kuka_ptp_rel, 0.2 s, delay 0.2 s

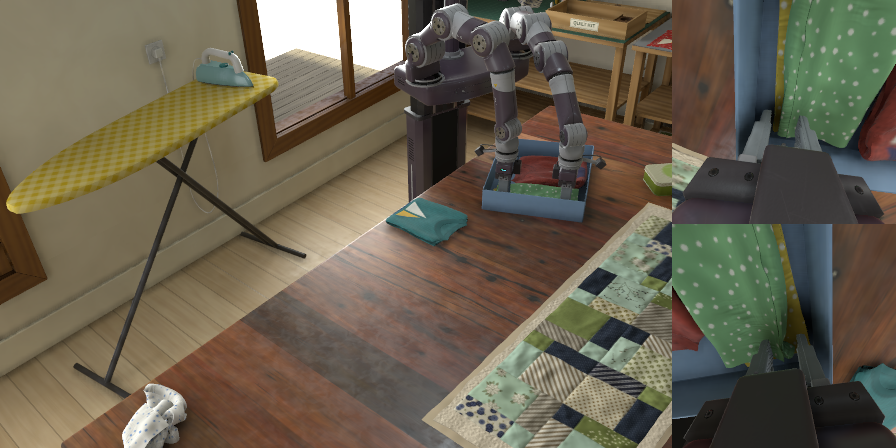R joints -10 46 38 85 -1 11 -31, 425 -129 47, 1 0 -100, 66 -75 1, 34. L joints -21 79 12 42 0 47 -117, 565 -4 46, 1 0 -100, -66 75 -1, 34. Torso joints 813. Base. Camera 1857 -1351 1214, -76 33 -56, 45 89 -9

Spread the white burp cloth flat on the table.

R: PTP_REL {A1 -0.03, A2 -0.42, A3 -0.02, A4 0.33, A5 0.02, A6 0.12, A7 0.02}
L: PTP_REL {A1 -0.03, A2 -0.28, A3 0.01, A4 0.21, A5 0.00, A6 0.06, A7 0.03}
